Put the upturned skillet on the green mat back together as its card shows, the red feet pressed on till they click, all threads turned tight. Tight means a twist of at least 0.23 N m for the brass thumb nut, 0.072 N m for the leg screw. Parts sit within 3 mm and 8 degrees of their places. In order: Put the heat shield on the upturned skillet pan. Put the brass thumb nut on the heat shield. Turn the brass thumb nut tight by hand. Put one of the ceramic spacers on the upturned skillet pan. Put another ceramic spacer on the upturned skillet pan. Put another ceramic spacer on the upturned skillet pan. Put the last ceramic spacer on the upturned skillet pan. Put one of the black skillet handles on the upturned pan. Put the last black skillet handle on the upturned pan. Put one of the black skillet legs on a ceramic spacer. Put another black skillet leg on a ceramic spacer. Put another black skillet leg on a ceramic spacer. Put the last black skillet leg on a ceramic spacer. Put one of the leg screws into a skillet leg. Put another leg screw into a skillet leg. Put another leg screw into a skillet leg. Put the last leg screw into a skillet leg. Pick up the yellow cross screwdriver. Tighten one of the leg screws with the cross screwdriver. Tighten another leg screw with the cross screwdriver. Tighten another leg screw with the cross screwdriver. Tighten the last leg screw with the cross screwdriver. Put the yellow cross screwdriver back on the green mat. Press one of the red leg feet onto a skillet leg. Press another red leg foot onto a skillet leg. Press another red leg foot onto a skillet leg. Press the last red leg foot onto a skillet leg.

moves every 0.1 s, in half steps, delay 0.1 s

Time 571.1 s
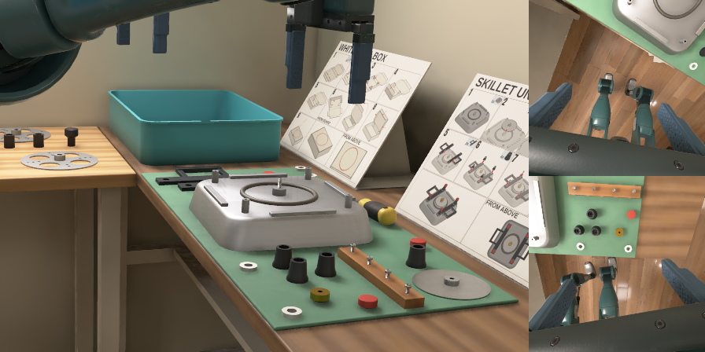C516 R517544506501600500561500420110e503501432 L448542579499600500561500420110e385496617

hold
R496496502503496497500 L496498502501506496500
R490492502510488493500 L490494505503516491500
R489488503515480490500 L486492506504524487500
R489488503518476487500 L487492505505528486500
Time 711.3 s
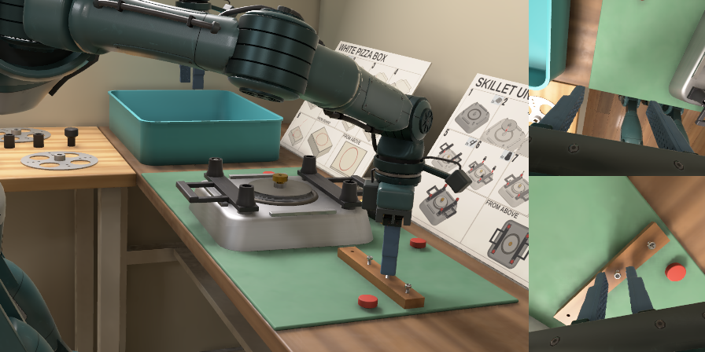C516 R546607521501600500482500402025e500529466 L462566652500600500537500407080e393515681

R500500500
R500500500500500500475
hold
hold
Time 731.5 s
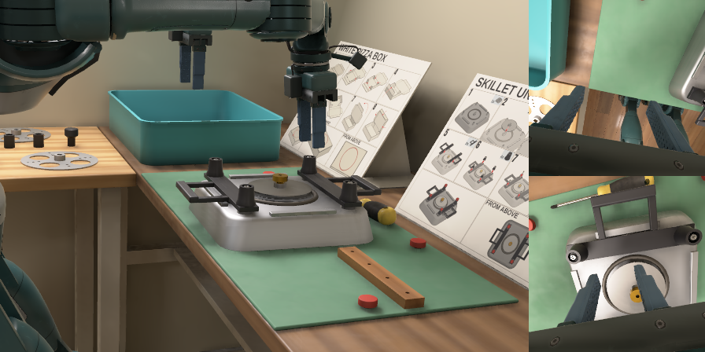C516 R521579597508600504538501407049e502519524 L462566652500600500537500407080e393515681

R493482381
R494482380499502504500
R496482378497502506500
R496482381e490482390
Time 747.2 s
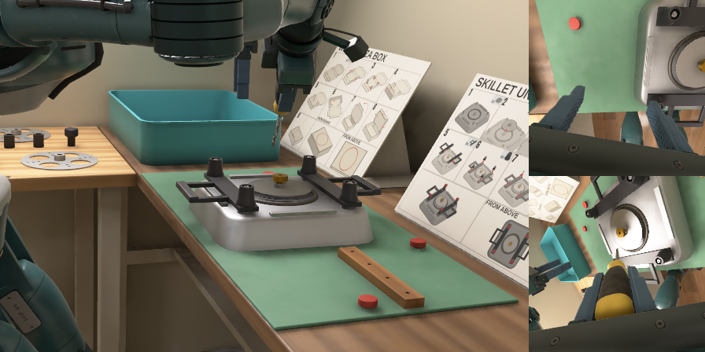C516 R506554559492573568510569428029e481518449 L486567634500600500513500401080e429521678

B500500566
B500500570
B500500571
B500501567
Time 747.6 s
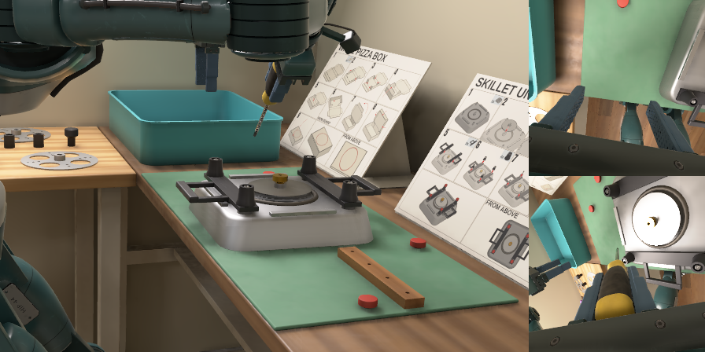C516 R501554580478573565524569431029e498518467 L467567650500600500532500405080e403521681

B500501559
B500500547
B500500534
B500500519
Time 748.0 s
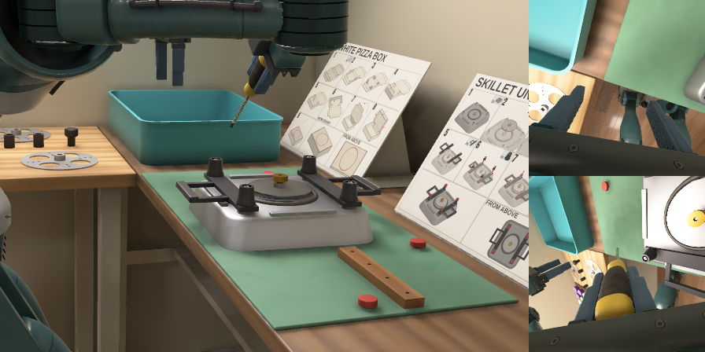C516 R494554597468573561535569436029e510518487 L449567660501600500548500412080e379521681

hold
hold
hold
hold
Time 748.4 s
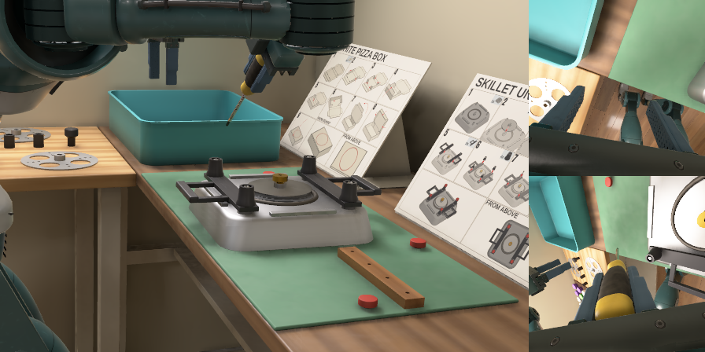C516 R493554599467573560536569437029e512518490 L447567661500600500549500413080e375521680

hold
R499498480497494492500
R499496460494486483500
R499492442488468466500
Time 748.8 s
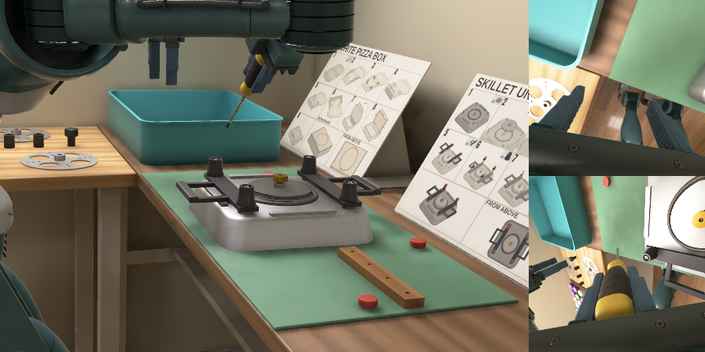C516 R493553596468575558541566437029e512518489 L447567661500600500549500413080e375521680

R500494432480452451500
R502494428476444447500
R502494425471442451500
R502492425469438457500e495458506
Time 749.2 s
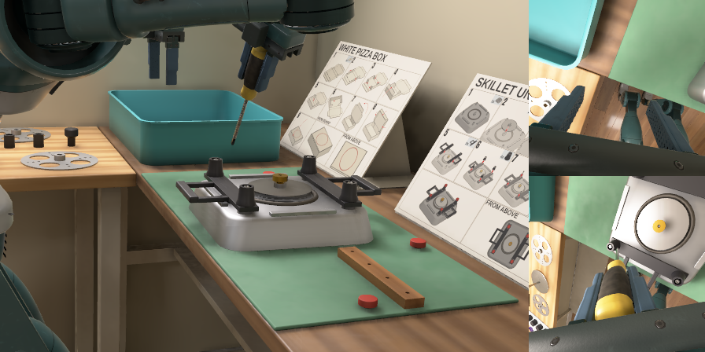C516 R493552582480591537578537450029e511512487 L446567661500600500549500413080e375521680

R502492425466434460500e495460509
R502494425466436466500e495468506
R502500428468446476500e494478503
R501508449478466485500
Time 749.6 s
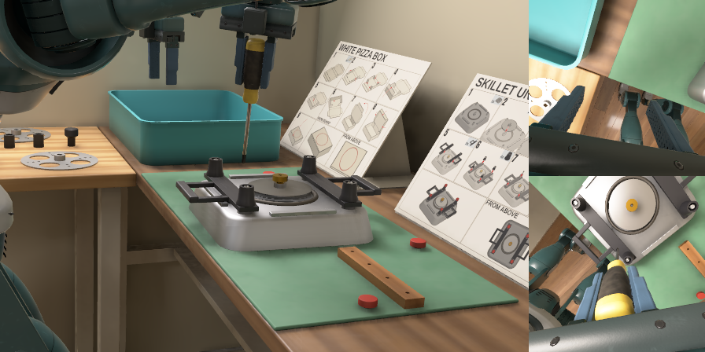C516 R493551566496600508599505487029e510504487 L446567661500600500549500413080e375521680

R500514473490486493500
R500510489
hold
hold
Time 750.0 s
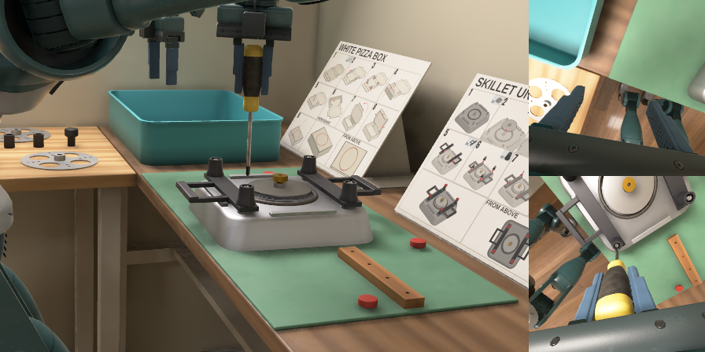C516 R494553560501600500600499498029e509503486 L446567661500600500549500413080e375521680

hold
R499510501500498500500
R497520503
R497524503
R500522503
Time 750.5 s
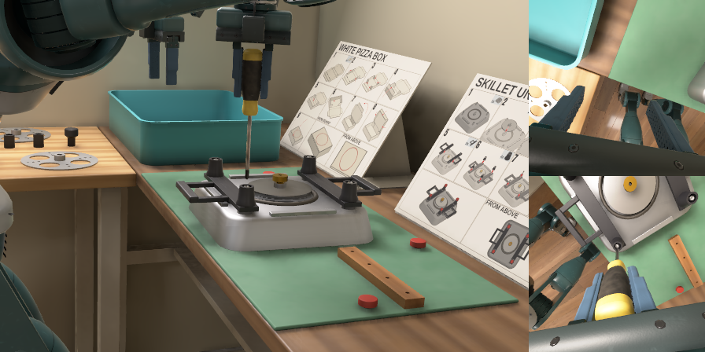C516 R493555560500600500600500499029e510504487 L446567661500600500549500413080e375521680

R500516500
R500510500500508500500
R500510500501550501500
R501510501500592503500e499494499
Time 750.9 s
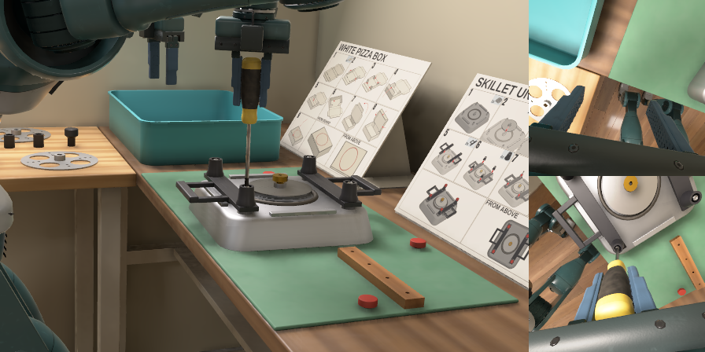C516 R493558561501600500600499496029e510505487 L446566661500600500549500413080e375521680

R501510501500614503500e497488497
R500508500501618501500e496488499
R500508500501618501500e497492497
R500508500501618501500e497492497
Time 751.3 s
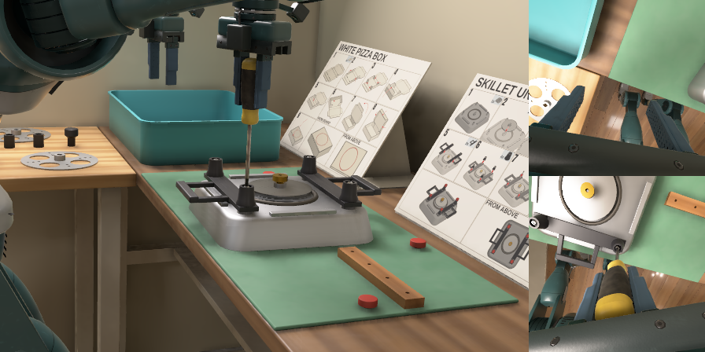C516 R494558561501600500570499428029e509503487 L446567661500600500549500413080e375521680

R500508500501618501500e497492497
R500508500501618501500e497492497
R500508500501620501500e497490497
R500508500501618501500e496488496
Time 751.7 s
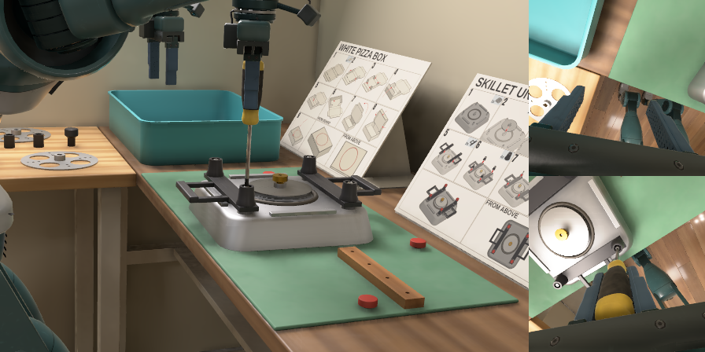C516 R494558561501600500490500401029e509500487 L446566661500600500549500413080e375521680

R500508500501618501500e496488496
R500508500501618501500e496488496
R500508500501618501500e496488496
R499508499501620501500e496488496
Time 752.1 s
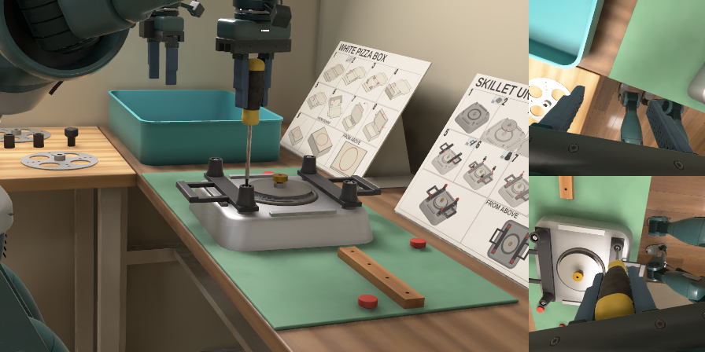C516 R494558560501600500417501444029e508497487 L446566661500600500549500413080e375521680

R497508500501618501500e496488499
R497508500501618501500e494486500
R499508501501618501500e494486500
R499508501501618501500e494486500
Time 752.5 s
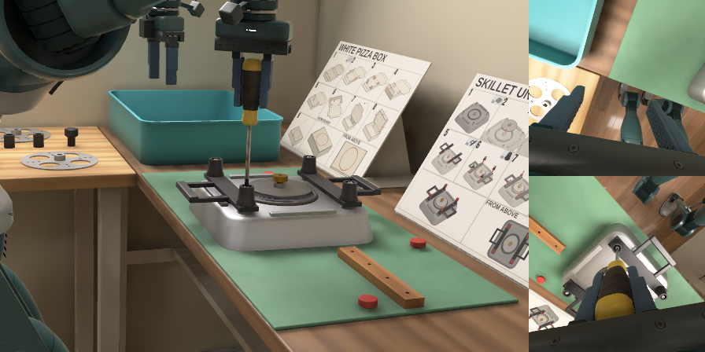C516 R494558560501600500404501528029e506493487 L446566661500600500549500413080e375521680

R499508501501620501500e493484502
R499508501501620501500e493484502
R499508501501618501500e493484502
R499508501501618501500e492482503
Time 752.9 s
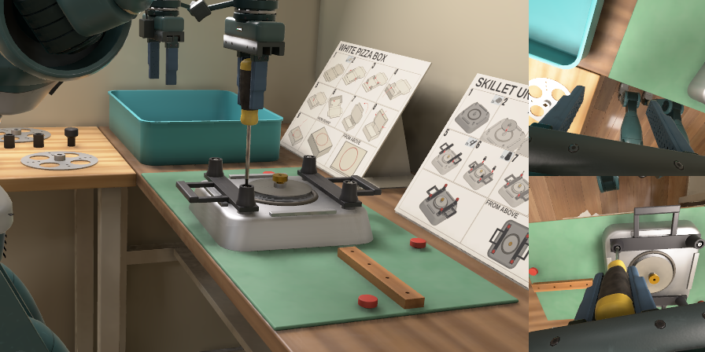C516 R494558560501600500461501592029e505489487 L446566661500600500549500413080e375521680

R499508501501620501500e490480505
R499508501501620501500
R499508501501618501500
R497506503501610501500
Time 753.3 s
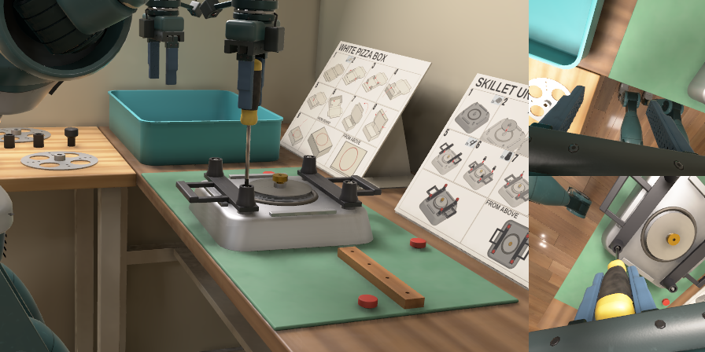C516 R493558560501600500545500589029e502485488 L446566661500600500549500413080e375521680

R499500501501570501500
R499492501501518501500
R500492500501456501500
R500496500500406500500e508516497
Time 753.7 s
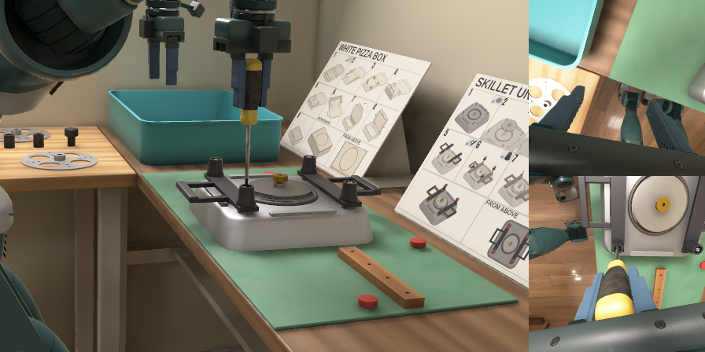C516 R493558560501600500583499556029e501482488 L447567661500600500549500413080e375521680

R501500499500386500500
R501500499500382500500
R500500500500380500500e511522497
R500500500500380500500
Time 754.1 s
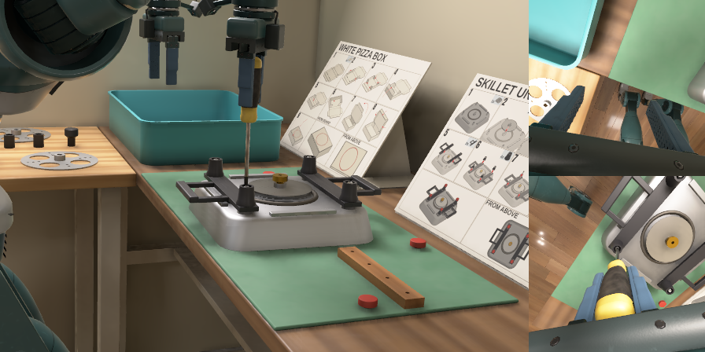C516 R493557560500600500520500598029e503487487 L446566661500600500549500413080e375521680

R503500500501380499500
R503500500501380499500e507518496
R501500499500380500500
R500498500500380500500
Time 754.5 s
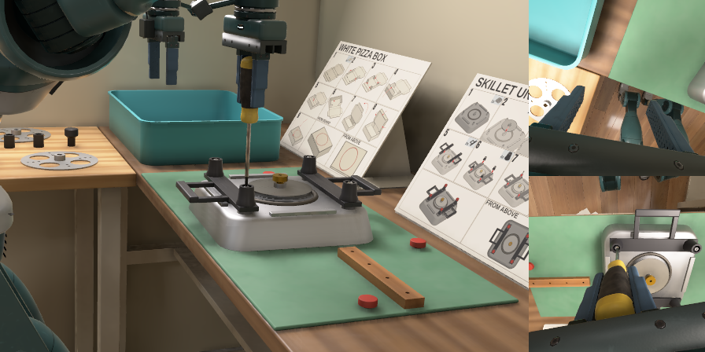C516 R494557560501600500436500577029e505491486 L447566661500600500549500413080e375521680

R501500501500382500500
R501500501500380500500e506514503
R501500501500380500500
R499500501501380499500
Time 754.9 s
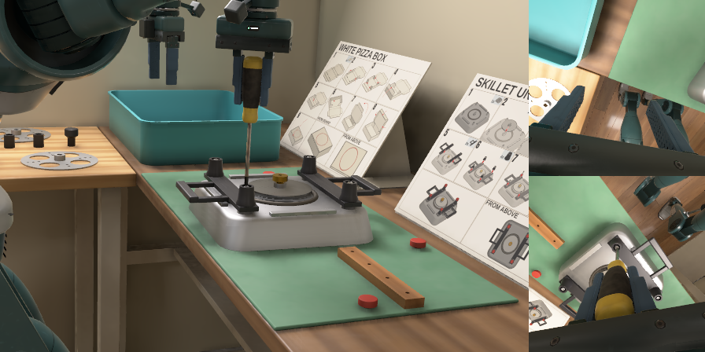C516 R494557560500600500400500499029e507495486 L447566661500600500549500413080e375521680

R500500500500380500500e506516500
R500500500500378500500
R500500503500380500500
R500502500500380500500e503512503
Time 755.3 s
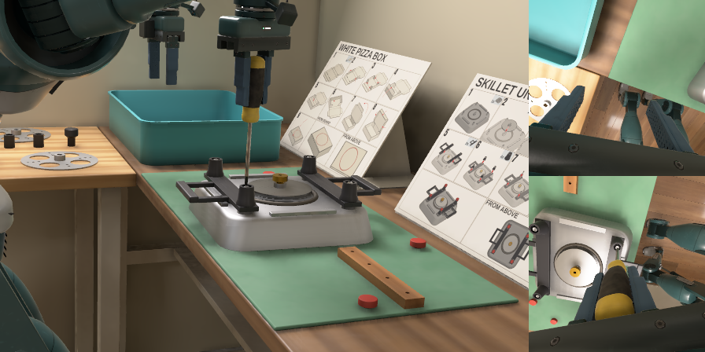C516 R494557561501600501438501421029e508499486 L446566661500600500549500413080e375521680

R500502500500380500500
R499500501500380500500
R497502500500380500500e503510503
R500502500500388500500
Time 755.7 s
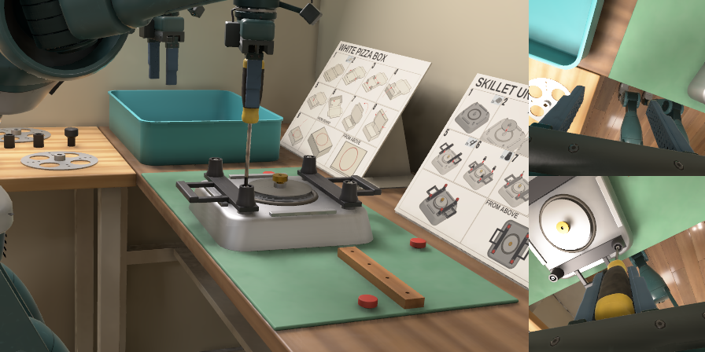C516 R494557561500600501523500403029e509503486 L446567661500600500549500413080e375521680

R500506500500430500500
R500510500500482500500
R499510501500544500500
R500510500500584500500
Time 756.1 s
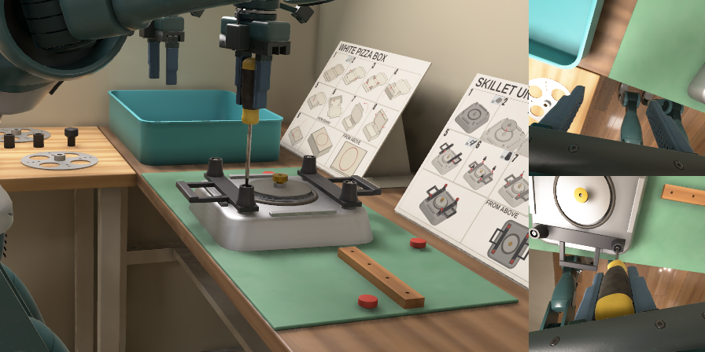C516 R494558561501600500568500426029e510504487 L446566661500600500549500413080e375521680

R500508500501566501500
R500508500501528501500
hold
hold
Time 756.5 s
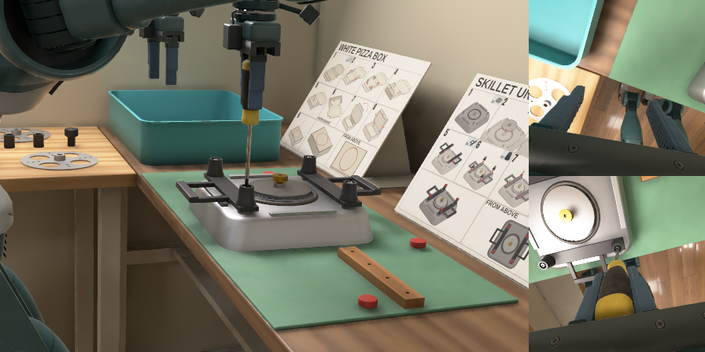C516 R494558561501600500533500406029e510503487 L446567661500600500549500413080e375521680

R500506500501546501500e497492497
R500506500501592501500
R500506500501610501500
R500506500501612501500e496488499
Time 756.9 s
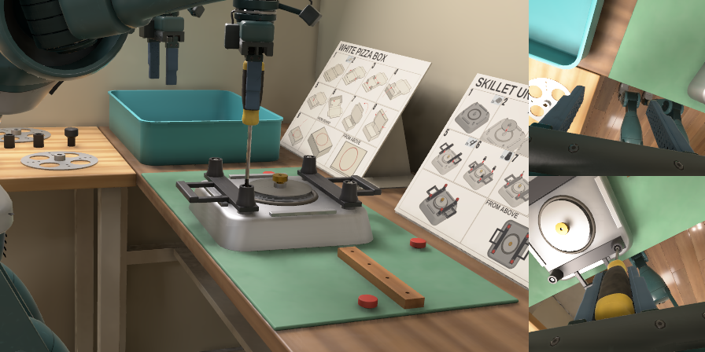C516 R494558561501600500501500400029e509502487 L446566661500600500549500413080e375521680

R500506500501612501500
R500506500501610501500
R500506500501612501500e496488499
R499506501501612501500
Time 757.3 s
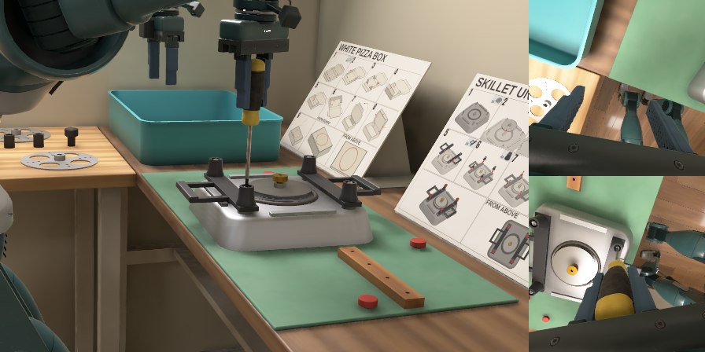C516 R494558560501600500428501431029e508499486 L446566661500600500549500413080e375521680

R499506501500612500500
R499506501500612500500e496486499
R500506500501612501500
R499506499503612500500
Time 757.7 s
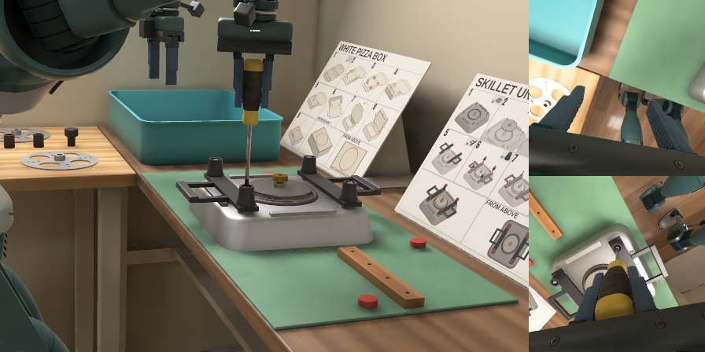C516 R494558560501600499400501504029e507496487 L446567661500600500549500413080e375521680

R497506500501610499500e494484500
R499506501500612500500
R499506501501612501500e493482502
R499506501501612501500
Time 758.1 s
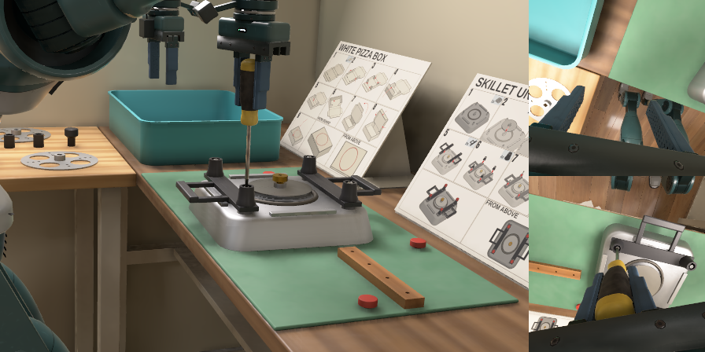C516 R494558560501600499435501576029e506493487 L446566661500600500549500413080e375521680

R499506501501612501500
R499506501501610501500e492482503
R499506501500612500500
R497506503500612500500
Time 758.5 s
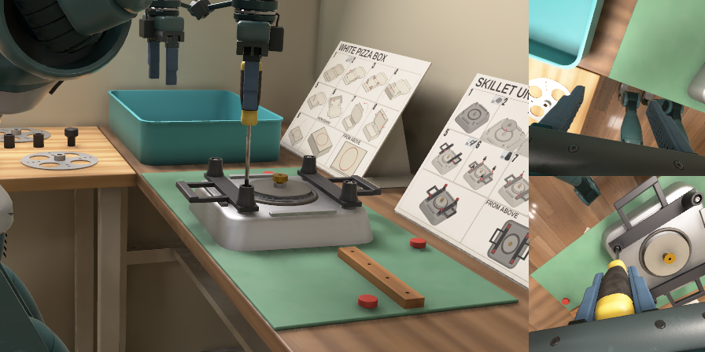C516 R494558560501600500510500599029e504489487 L446566661500600500549500413080e375521680

R499506501501612501500
R500504503501604501500e489480503
R499498501501568501500
R499492501501518501500
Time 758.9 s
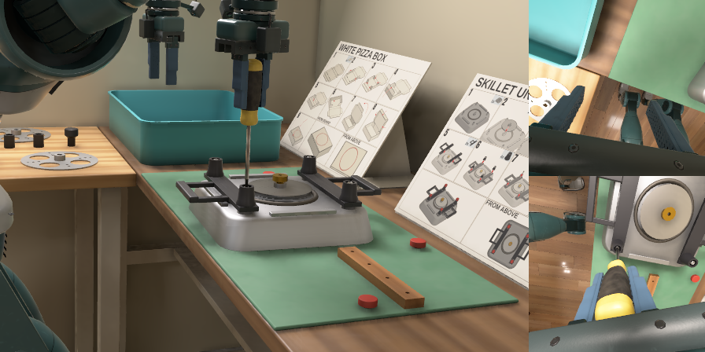C516 R493558560501600500578500562029e502484488 L446567661500600500549500413080e375521680

R500490500501456501500
R501496499501408501500
R501500499500384500500e511520497
R501500499499380499500
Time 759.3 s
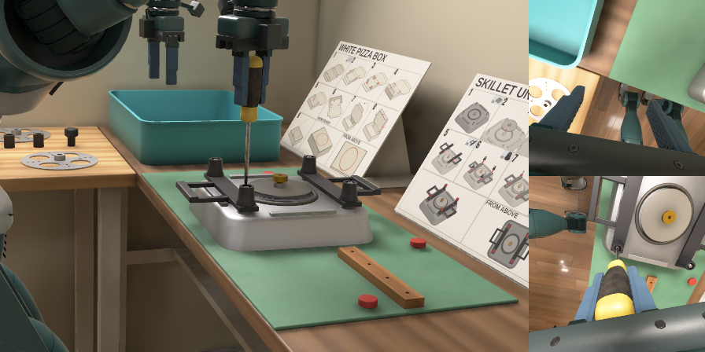C516 R493557560500600500561500579029e503486487 L446566661500600500549500413080e375521680

R500500500501380499500
R501500499501382499500
R501500499500380500500e507518498
R500500500500380500500
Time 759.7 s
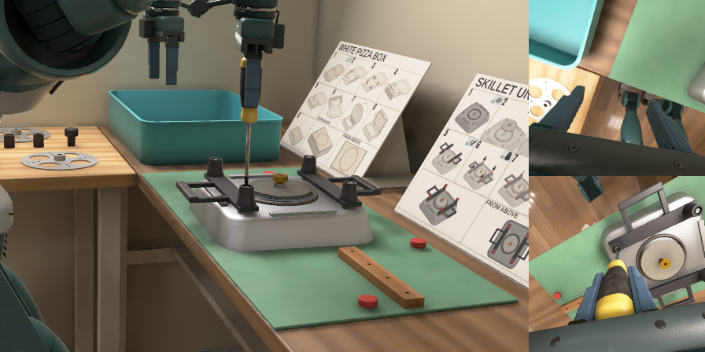C516 R493557560501600500477500597029e505491486 L446567661500600500549500413080e375521680

R501500501500378500500
R503500500500380500500e507518498
R501500501500382500500
R500500500500380500500
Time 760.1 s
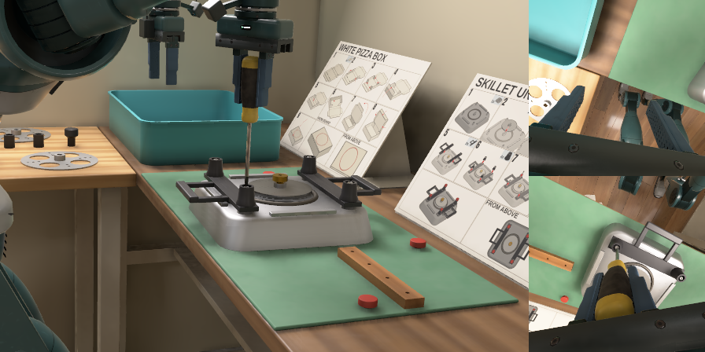C516 R494557560501600500410500543029e507495486 L446566661500600500549500413080e375521680

R500500500500378500500e506516500
R500500500500380500500
R501500501500380500500
R500500503500380500500e504514501
